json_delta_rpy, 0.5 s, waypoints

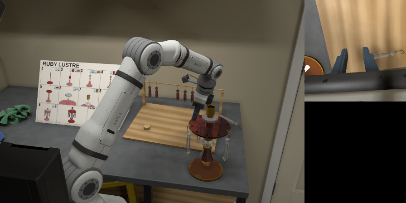R 577 -303 934, 3 22 -97, 99 -15 0, 31. Camera -516 -348 1607, 85 18 -49, 20 -98 -2

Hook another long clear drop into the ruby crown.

{"arm": {"position": {"x": 46.0, "y": -25.2, "z": -16.0}, "rotation": {"roll": -6.3, "pitch": 0.6, "yaw": -40.9}}}
